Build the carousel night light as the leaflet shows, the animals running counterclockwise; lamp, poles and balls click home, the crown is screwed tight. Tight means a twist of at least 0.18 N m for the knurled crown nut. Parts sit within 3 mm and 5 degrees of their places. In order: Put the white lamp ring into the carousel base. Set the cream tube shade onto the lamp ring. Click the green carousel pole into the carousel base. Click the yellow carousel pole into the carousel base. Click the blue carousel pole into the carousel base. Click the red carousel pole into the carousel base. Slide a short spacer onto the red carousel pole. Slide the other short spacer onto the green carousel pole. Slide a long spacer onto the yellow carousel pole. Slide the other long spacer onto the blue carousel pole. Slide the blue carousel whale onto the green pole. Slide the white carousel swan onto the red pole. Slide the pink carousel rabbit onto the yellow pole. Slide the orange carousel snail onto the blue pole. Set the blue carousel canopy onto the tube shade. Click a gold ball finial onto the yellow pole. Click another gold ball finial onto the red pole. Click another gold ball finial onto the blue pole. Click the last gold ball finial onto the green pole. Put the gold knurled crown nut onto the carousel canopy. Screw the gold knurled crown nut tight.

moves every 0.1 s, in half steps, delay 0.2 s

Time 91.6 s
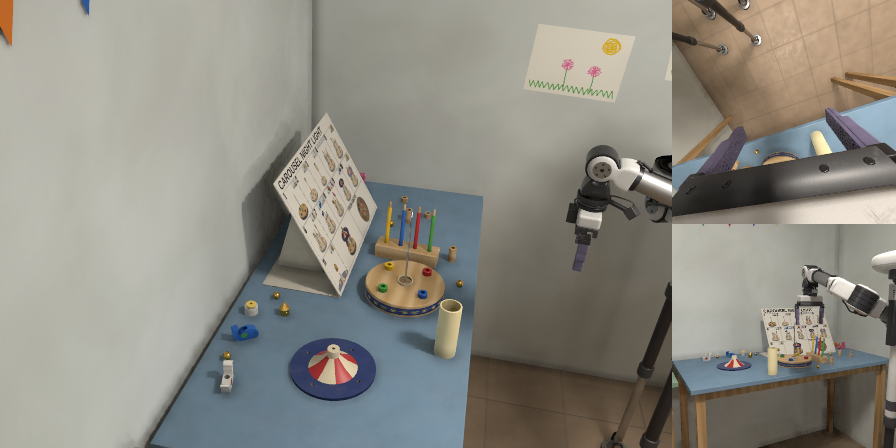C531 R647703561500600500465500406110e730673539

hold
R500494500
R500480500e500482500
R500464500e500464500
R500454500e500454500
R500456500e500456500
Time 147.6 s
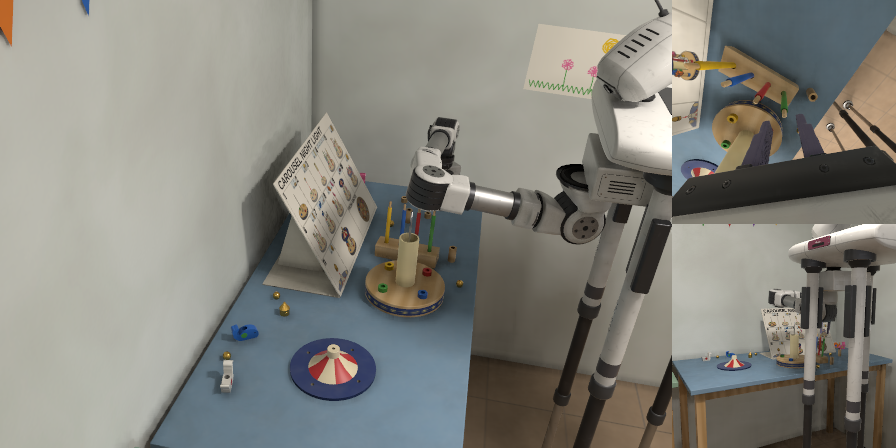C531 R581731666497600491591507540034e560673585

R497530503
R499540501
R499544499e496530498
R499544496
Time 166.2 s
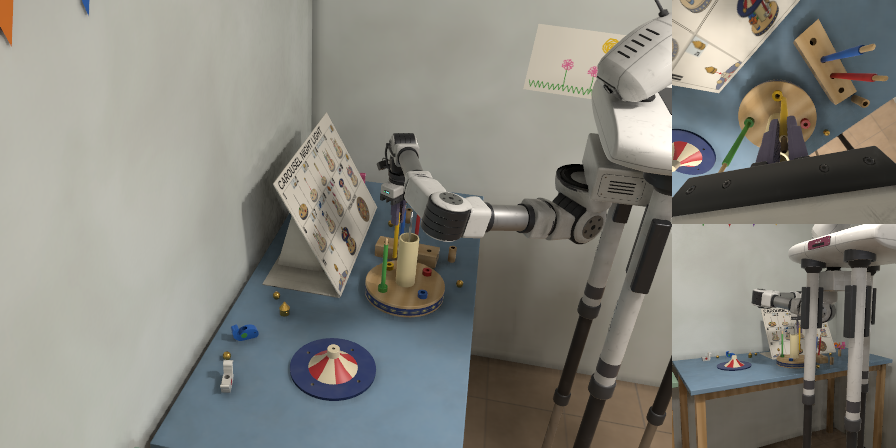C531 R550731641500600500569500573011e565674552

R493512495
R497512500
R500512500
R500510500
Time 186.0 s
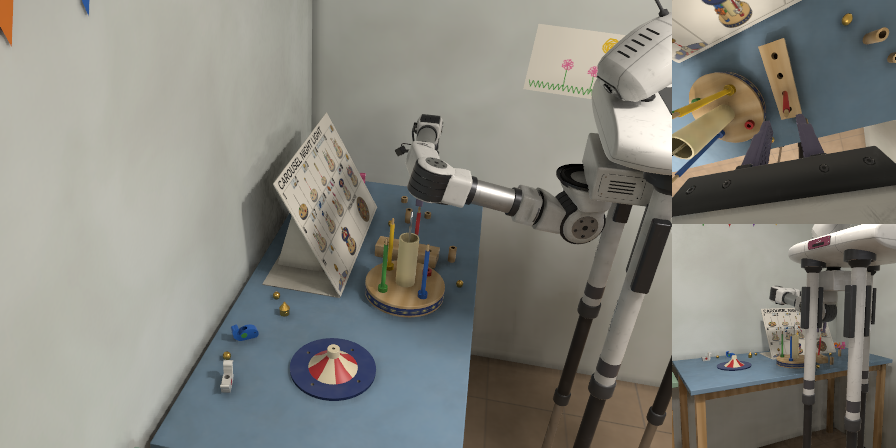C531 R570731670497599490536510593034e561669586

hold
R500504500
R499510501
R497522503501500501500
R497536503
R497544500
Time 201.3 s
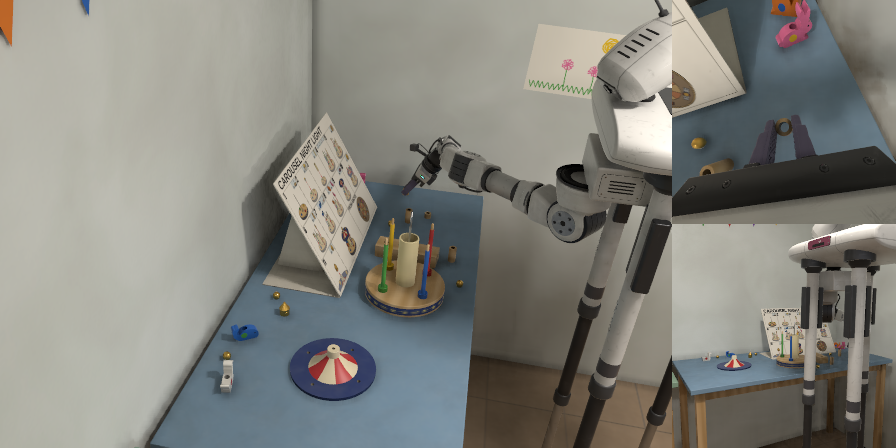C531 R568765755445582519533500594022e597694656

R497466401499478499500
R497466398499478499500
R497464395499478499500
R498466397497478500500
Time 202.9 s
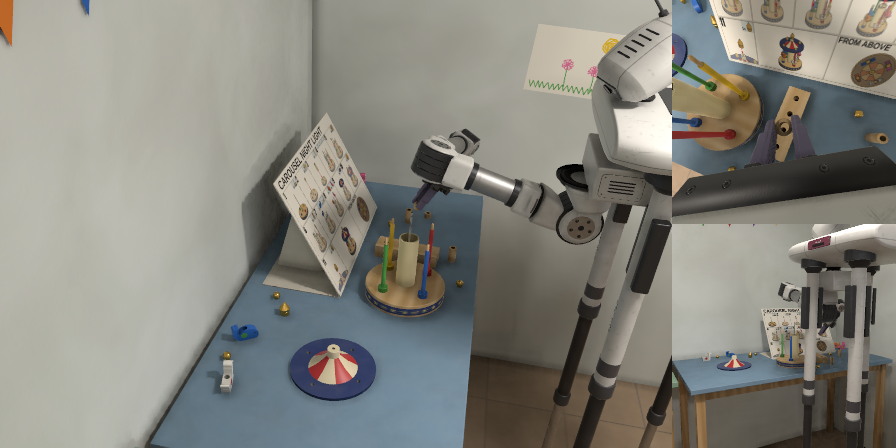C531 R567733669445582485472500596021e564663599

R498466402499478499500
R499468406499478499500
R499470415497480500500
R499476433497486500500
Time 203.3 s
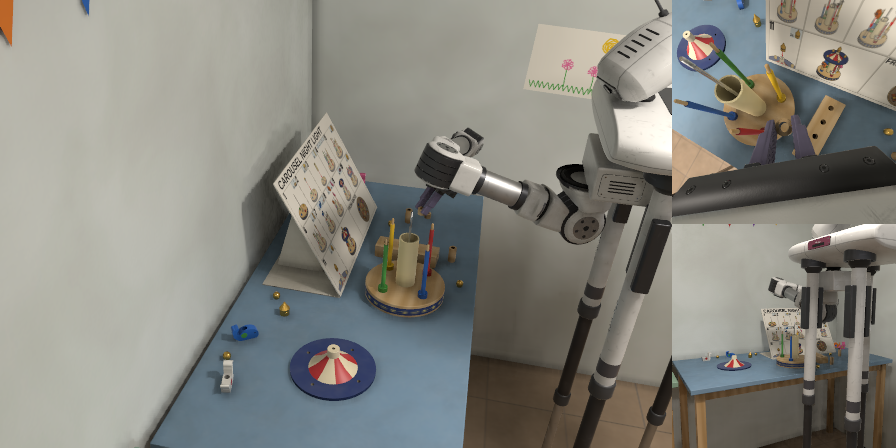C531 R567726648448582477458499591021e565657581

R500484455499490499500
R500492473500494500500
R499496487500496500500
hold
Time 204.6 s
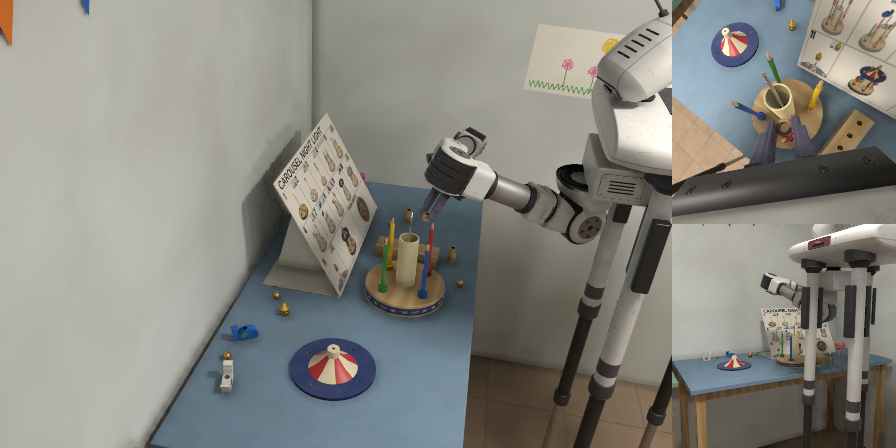C531 R568720632451582469447500585021e568653567

R514510501
R508510500
R503512500500502500500
R500512500
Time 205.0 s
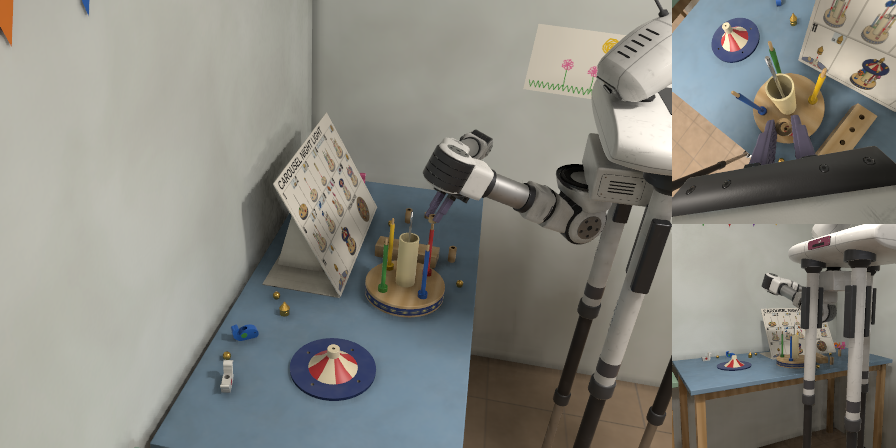C531 R573722632451582470447500585021e567653569

R500512500
R500516500
R500520500
R500522500
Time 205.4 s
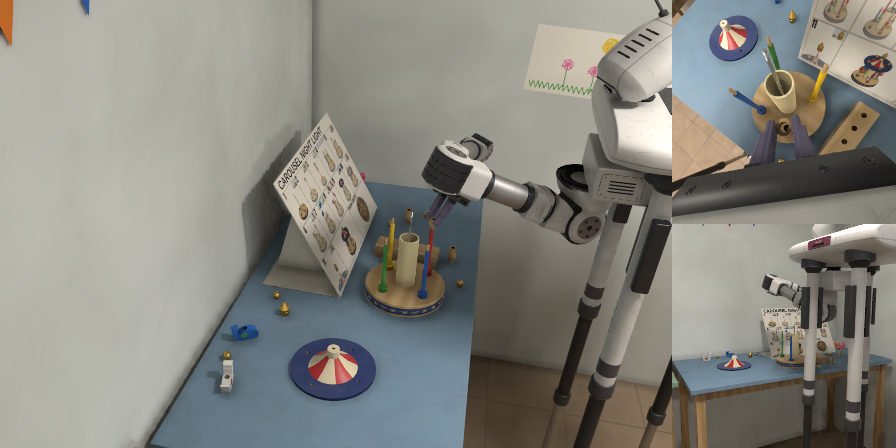C531 R573725632451582470448500585021e567654570

R500520500
R500514500
R500508500
R500504500
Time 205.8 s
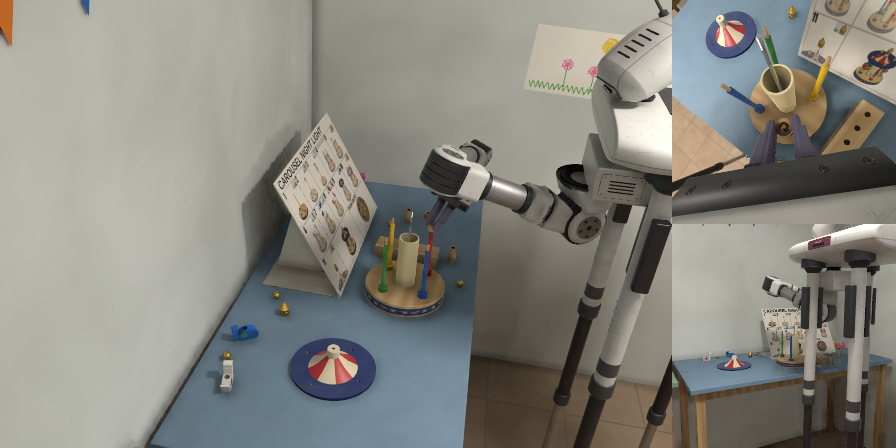C531 R573729632451582470448500585021e566656571

hold
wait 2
R500506500
R500514500
R500532500
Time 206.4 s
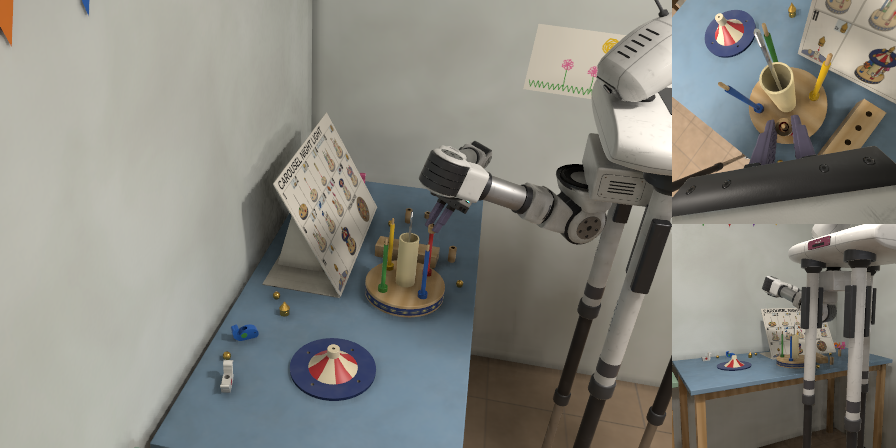C531 R573730632451582470448500585021e565657571

R500550500
R500566500
R500574500
R500574500500500500500
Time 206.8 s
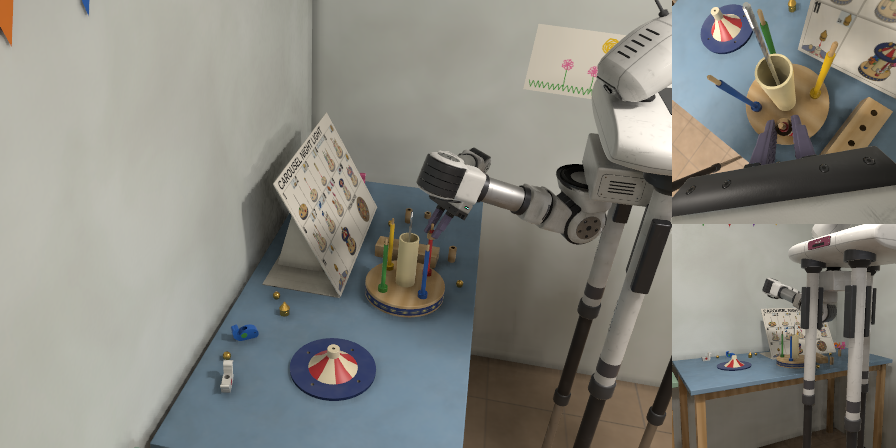C531 R573736632451582470448500585021e564660573

R500570500
R500564500
R501556499
R501542499
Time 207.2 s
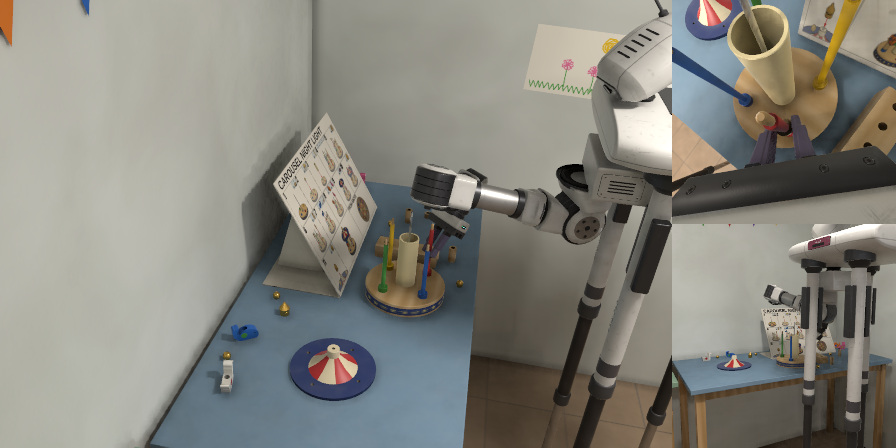C531 R573750632451582470448500585021e561669578

R503528500
R503514500
R503506500
hold
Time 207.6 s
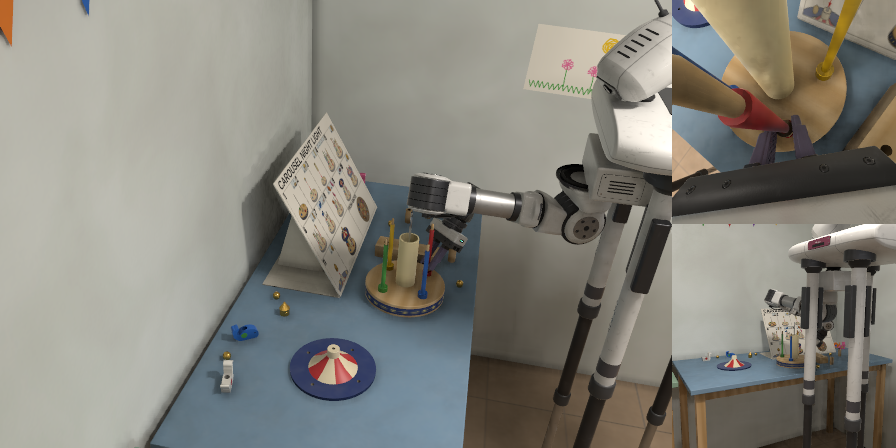C531 R573762632450581470448500585021e560675580

R501502499
hold
hold
R503502500499500499512
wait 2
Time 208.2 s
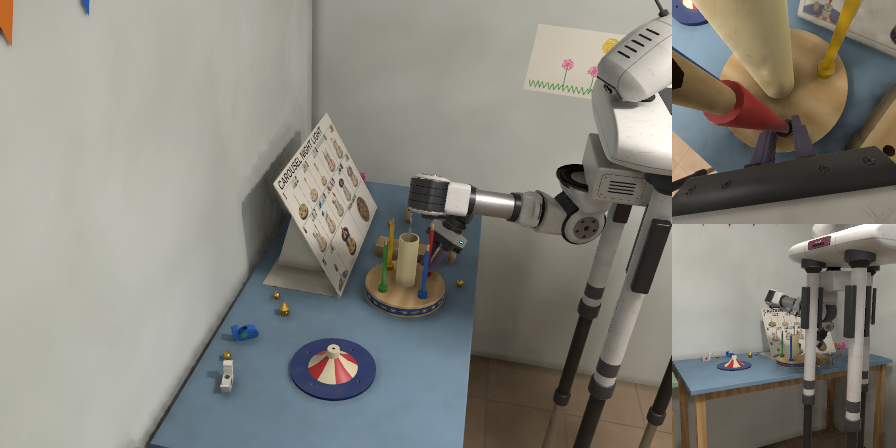C531 R573762632451582470448500585021e560675580

hold
hold
hold
R500498500
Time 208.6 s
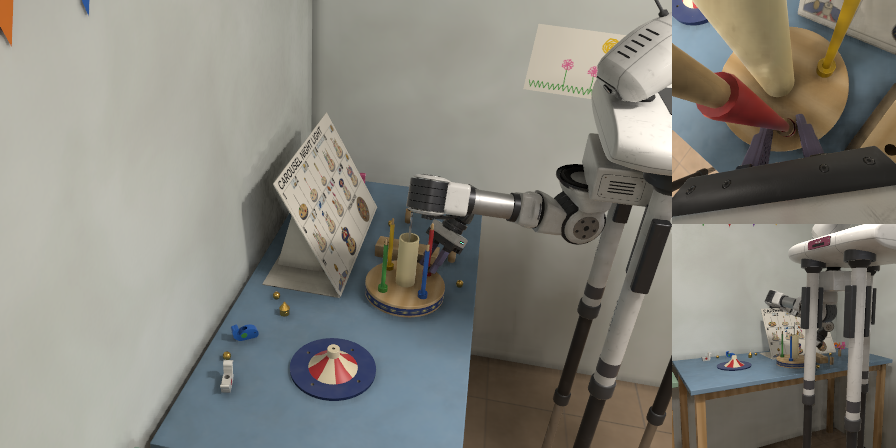C531 R573763632451582469448501585033e560676581

R500496500
R504490504
R510482508
R515472514
R519464524
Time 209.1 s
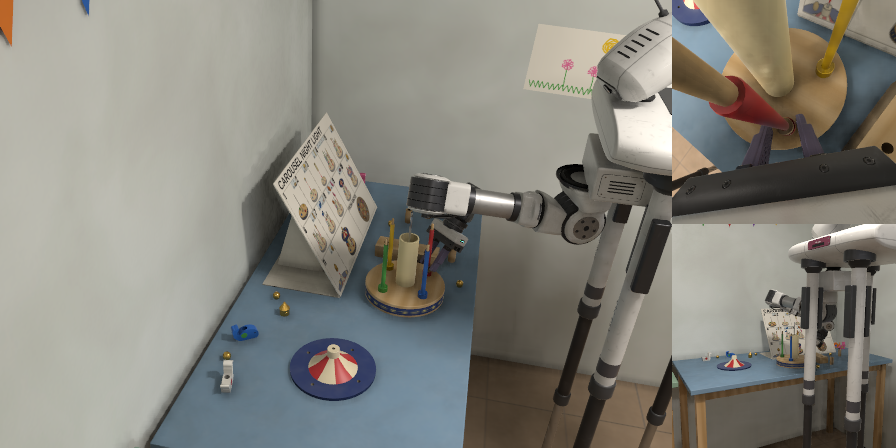C531 R574761632451582469448501585033e560675581

R523460541500500500510
R522460558500502500500e507482558
R519464577e514458576
R513468593500504500500e522466590
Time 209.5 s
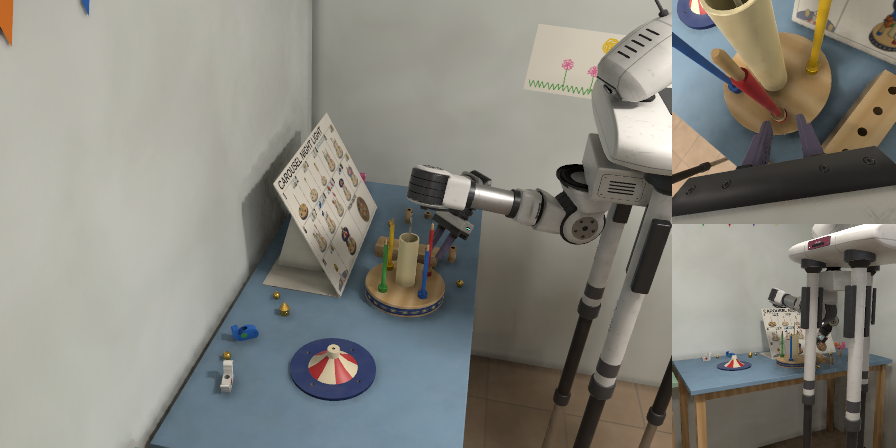C531 R578753639451582470448500585034e560672586

R512474600e520486585
R508480598500504500500
R508484598
R509488597501504501500
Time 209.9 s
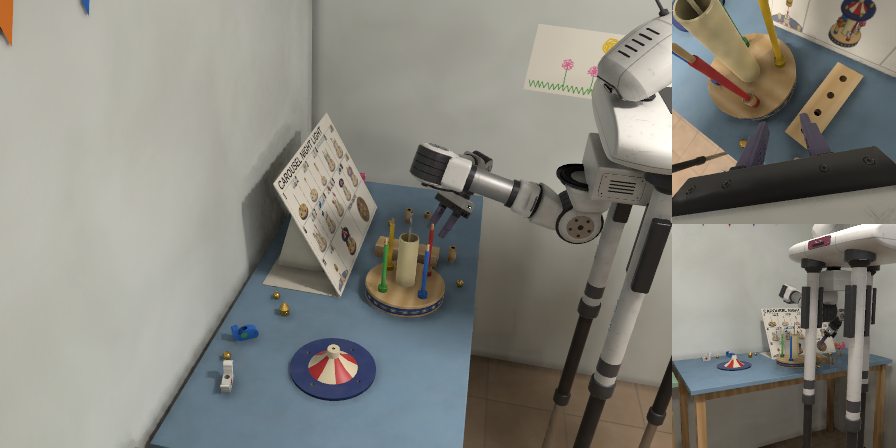C531 R581747659450582471450501586043e564667603

R509494600501506501500
R507500604501506499500e542492580
R507506607501506499500e548496583
R507512607e547514579
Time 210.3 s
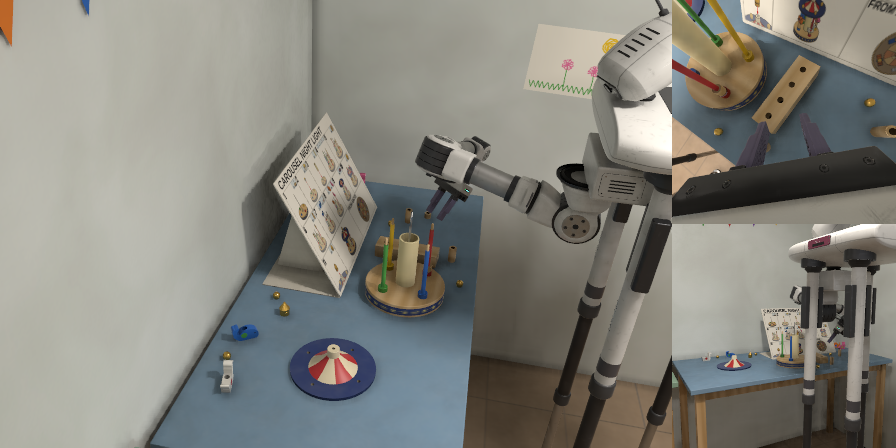C531 R582745680449582472453501588043e569669620

R507524601501504501500
R508536592501506501500
R508544587
R505548584501504499500
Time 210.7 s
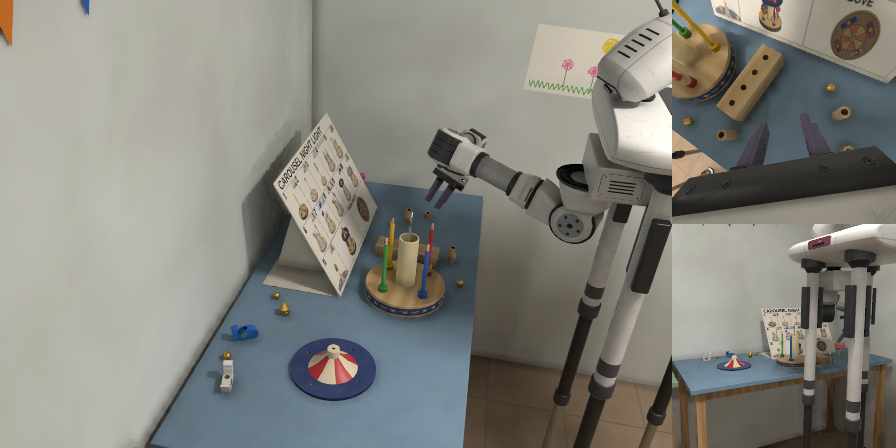C531 R584748702449582474455501589043e580671637

R504550582501504499500
R504550580501504501500
R505544568501504501500
R504532550
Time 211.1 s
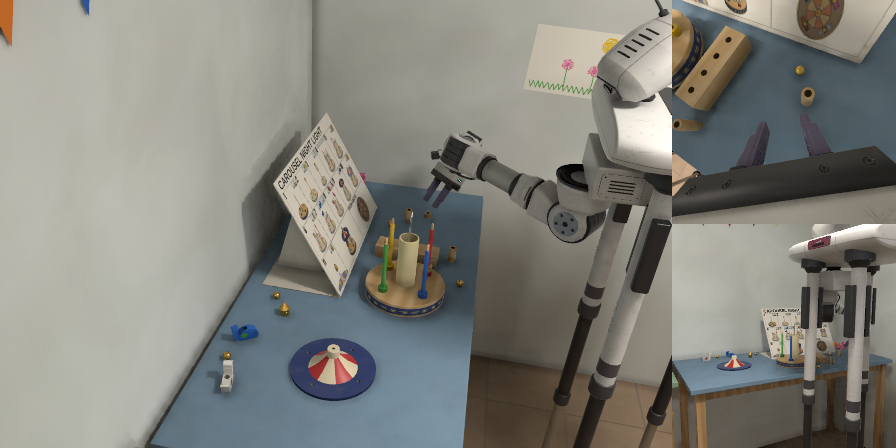C531 R585758720449582475457501590043e591681651

R500520533
R499512517503502500500
hold
hold
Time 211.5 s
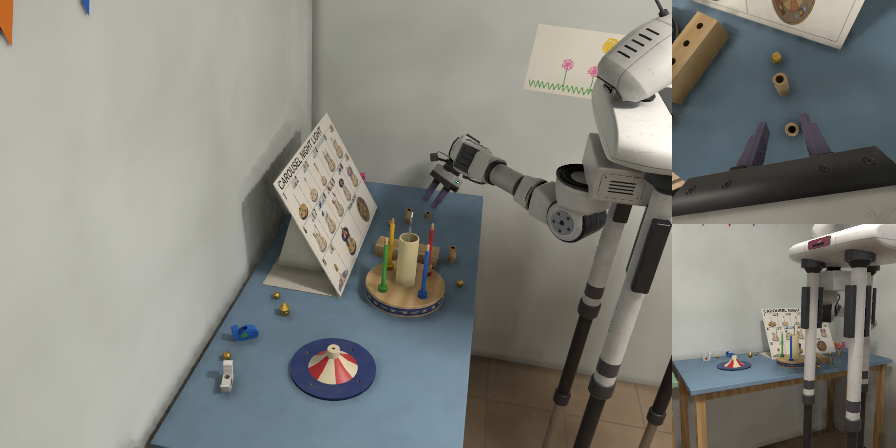C531 R586764730448582476458501591043e602689659

hold
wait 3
R500502503
R500508506
R500520506
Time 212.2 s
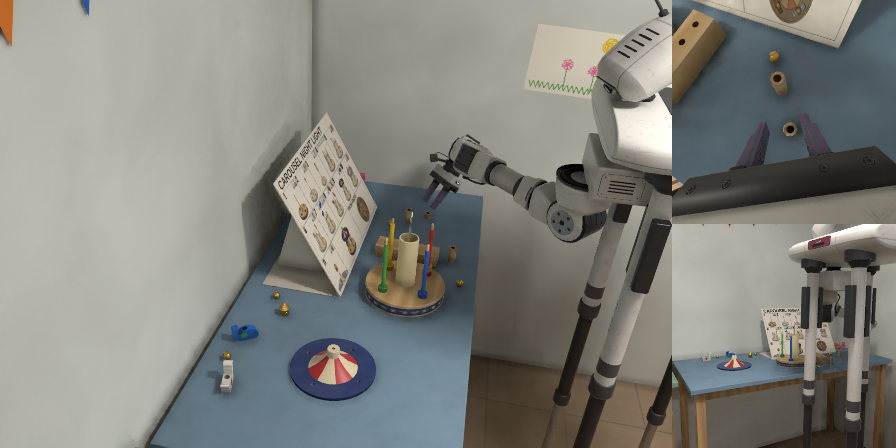C531 R586764731448582477459500591043e602690659

R503532506
R501538504
R501538501
R500528500
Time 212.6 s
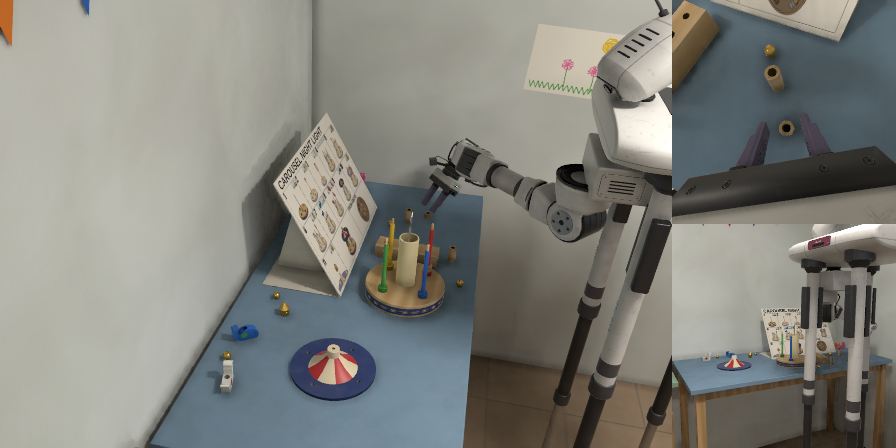C531 R586768732448582477459500591043e604693661

R500520500
R500512500
R500506500
hold
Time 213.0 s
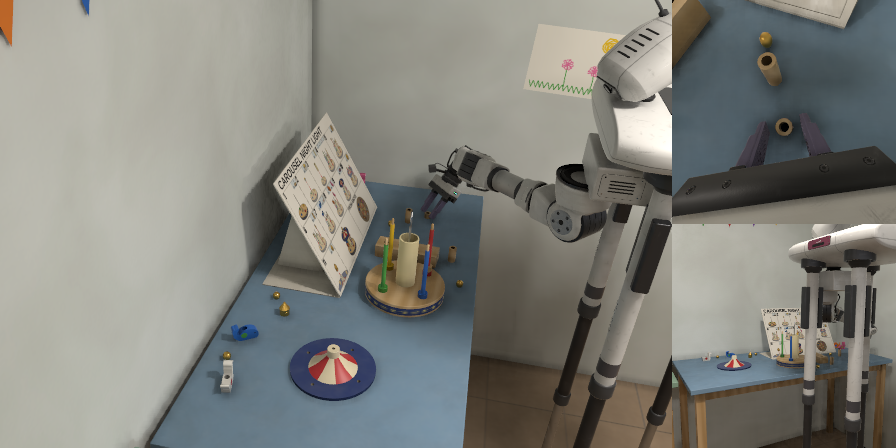C531 R586775732448582477459500591043e606697661

R500500500500500500460
R500500500500500500460
R500500500500500500460
hold
R500500500500500500460
R500500500500500500472
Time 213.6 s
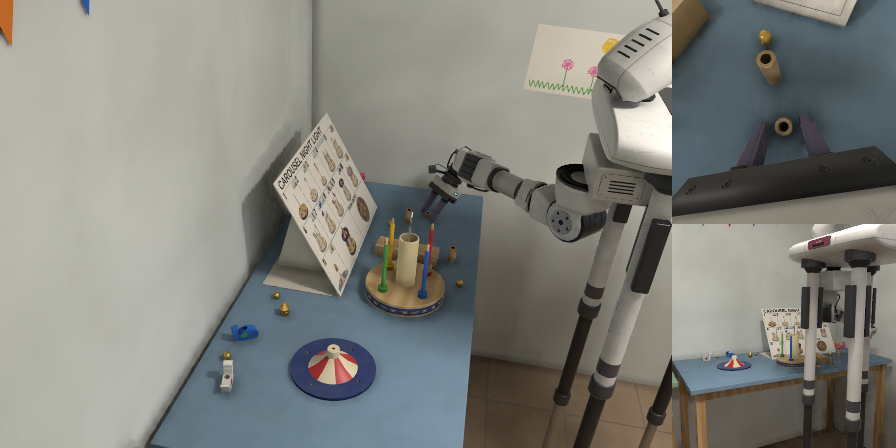C531 R586776732448582477459500591035e606697661

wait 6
R500498500
R500496500
R499490499
R496482498500502500500
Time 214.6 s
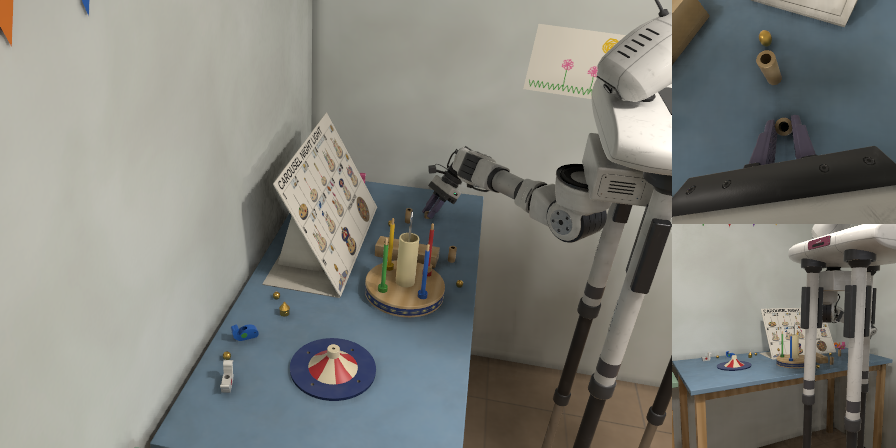C531 R586776732448582477459500591021e606697661

R490466492500506500500
R482452486500512500500
R469440474500518500500
R458432465500524500500
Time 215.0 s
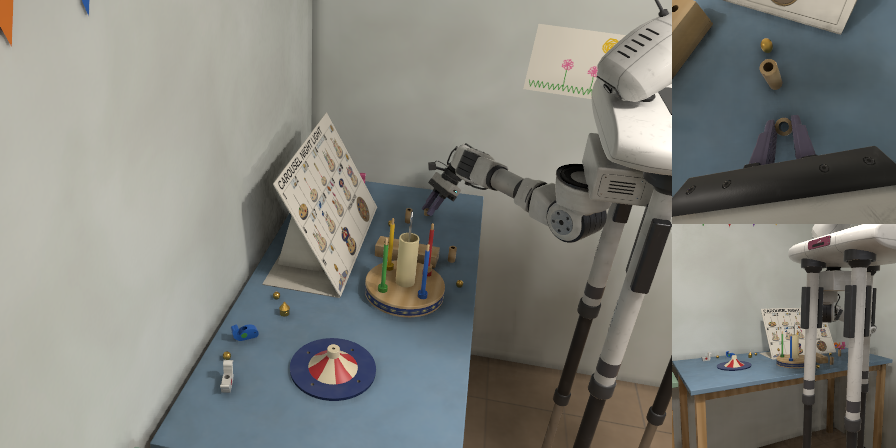C531 R585771731447582478461500592021e603694660

R450426459500528500500
R446424455499532499500
R446424452497534500500
R449422449500534500500
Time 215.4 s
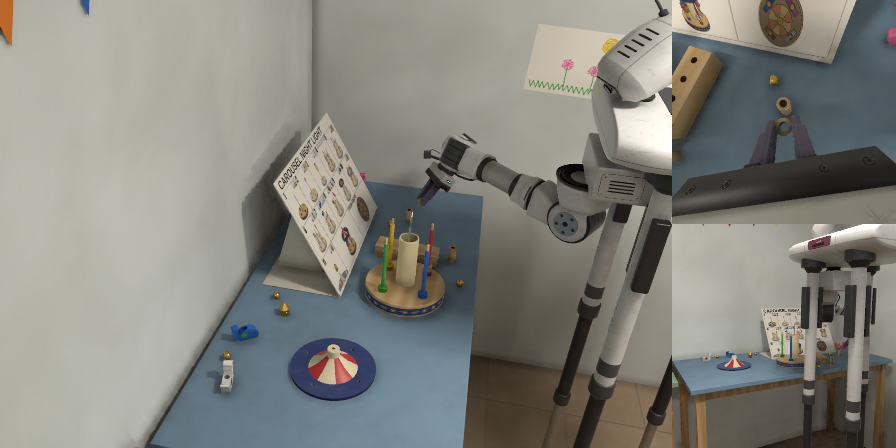C531 R577757724444582488477499597021e589680649

R452422449500534500500
R452422446500534500500
R455424447500536500500e453466394
R455426444500536500500e448496383
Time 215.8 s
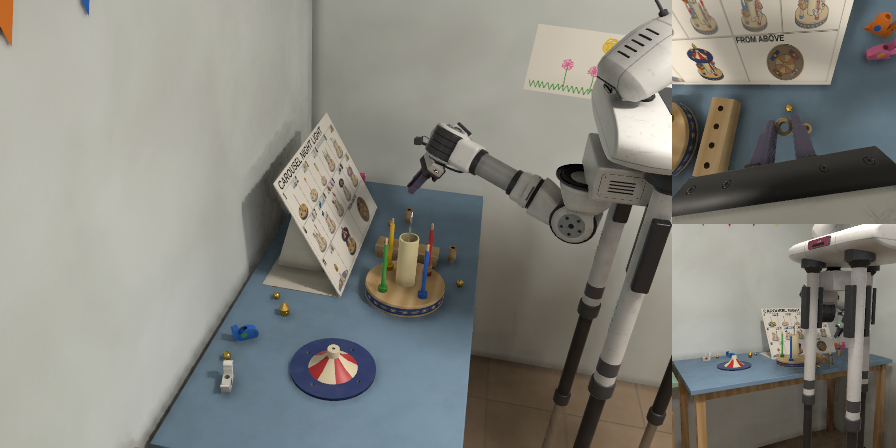C531 R566741713443582502503500600021e576665630

R454436439500538500500e457498377
R454448434500540500500e464506373
R458464430500544500500e470522368
R460480426500544500500e480522364
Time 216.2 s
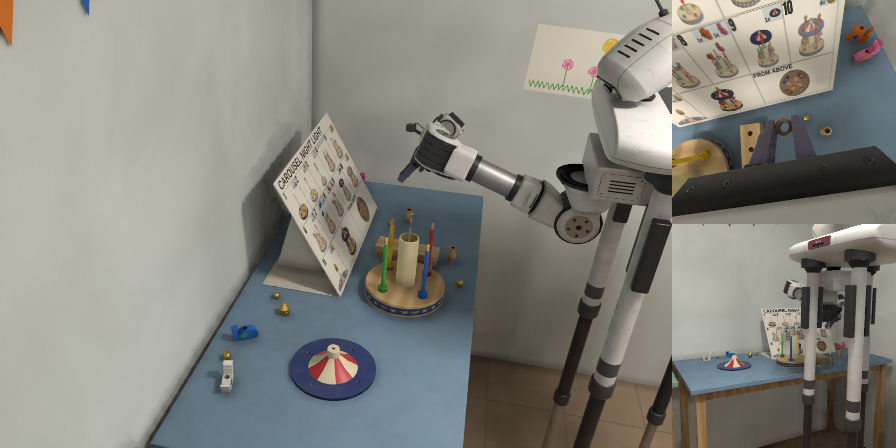C531 R556725701445582518530500595021e567660605

R462492419500548500500
R465496413500550500500
R470500406500552500500
R473500404500552500500
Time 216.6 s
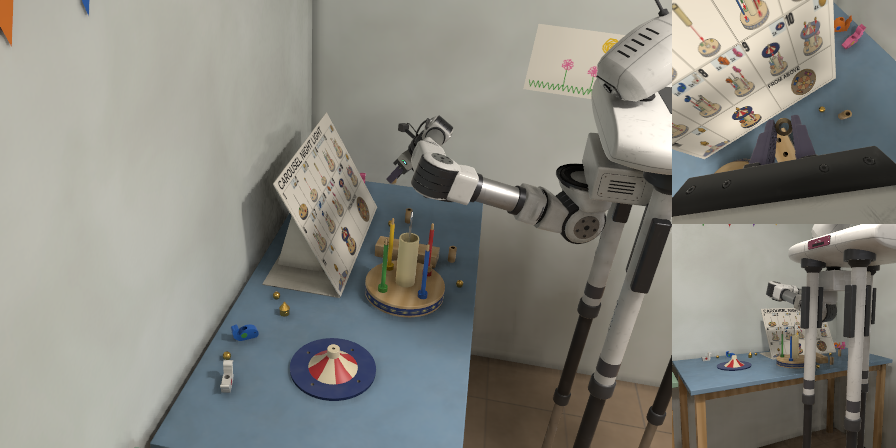C531 R548720685454582534560500580021e563663576

R477500402500552500500
R483500400500554500500
R488500397500554500500
R493502396500552500500
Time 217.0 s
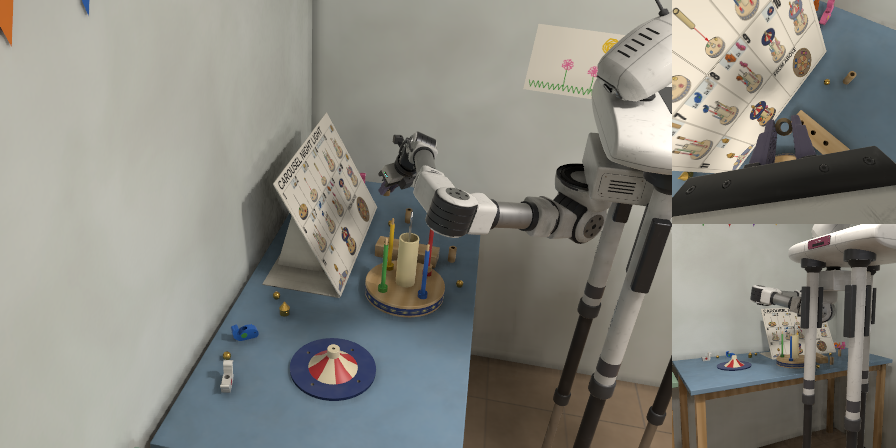C531 R543720667468582548583500556021e568670546

R497502395500552500500
R501502394499550499500
R505502398497548500500
R509502408497544500500
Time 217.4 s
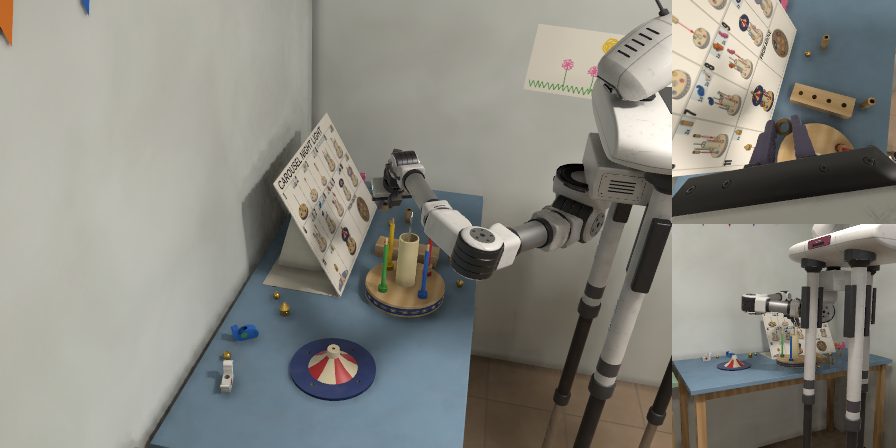C531 R541720642491581557599500515021e579682525

R510502427499536499500
R507502445499526499500
R503502468497516500500
R502502485
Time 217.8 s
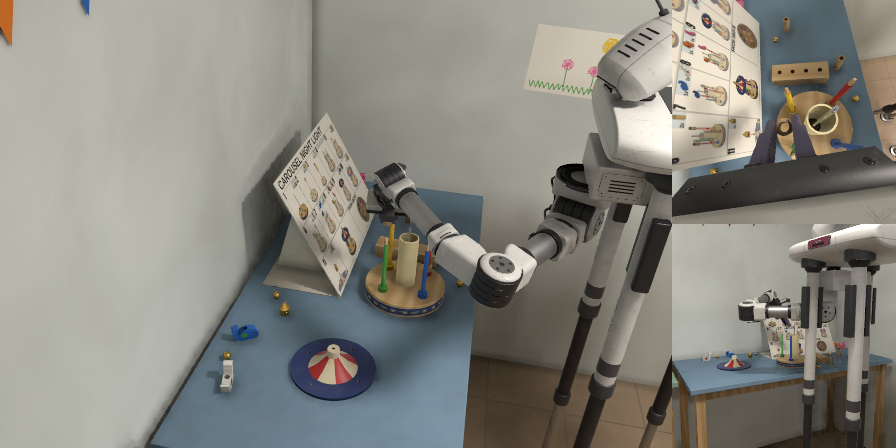C531 R543719622509581558599501485021e587690516

R502502496499502499500
hold
hold
hold
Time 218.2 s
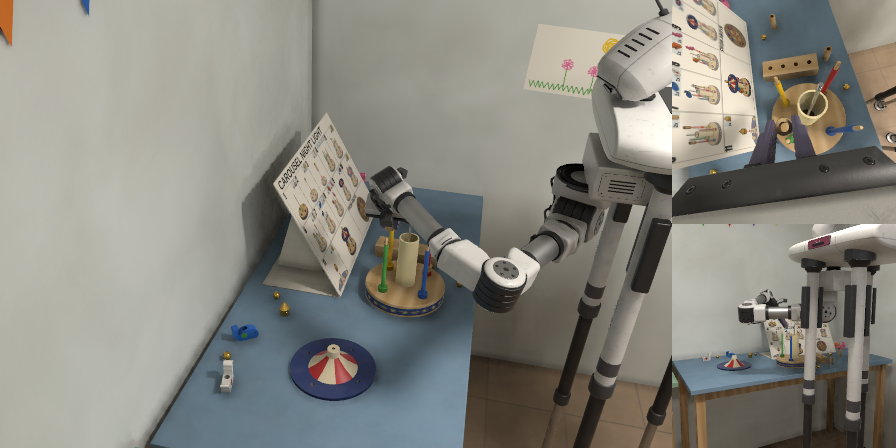C531 R543720618513582556597500478021e589691515

hold
R497500497
R495502491
R494506484499500501500
R491508478
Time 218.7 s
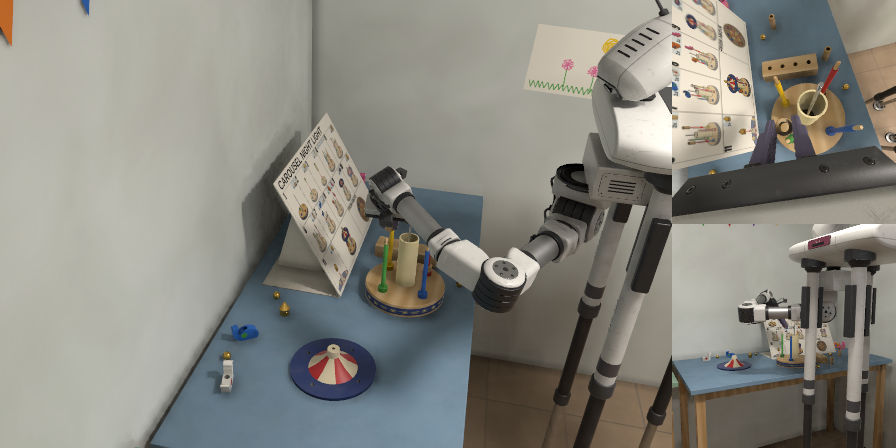C531 R543720618513582556597500477021e589691515

R492510483
R495510488
R497510494
R499510499
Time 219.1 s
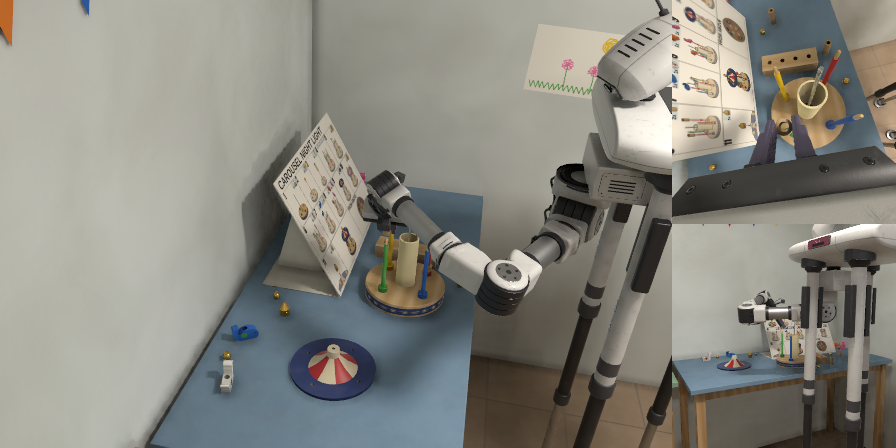C531 R542721614513582555597500477021e590692514

R500512500
R500514500
R499518499
R500520500
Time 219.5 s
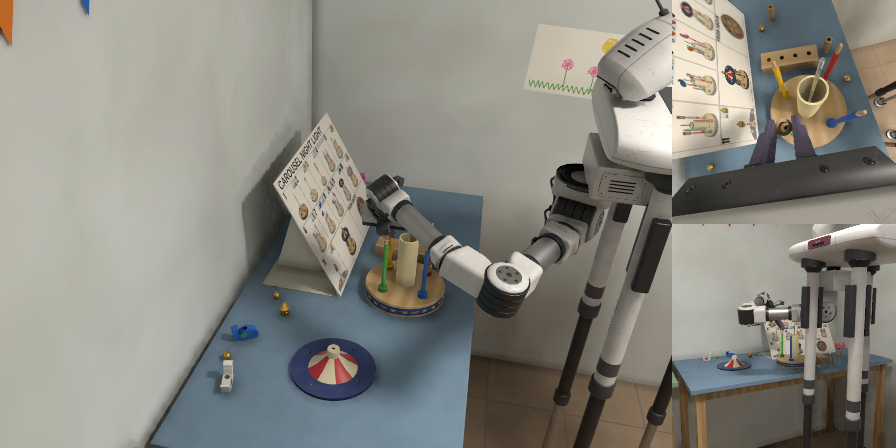C531 R541724613513582555597500477021e591694514

R500520500
R500518500
R500514500
R500510500
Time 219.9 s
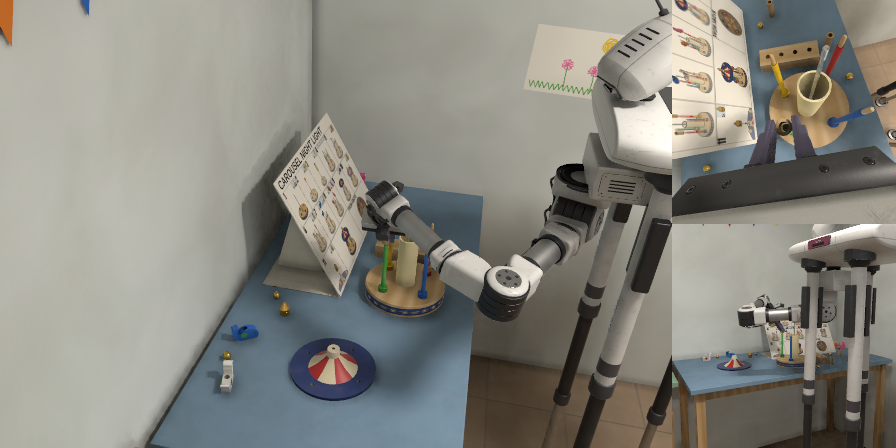C531 R541728613513582555597500477021e591696513

hold
hold
hold
R500504500
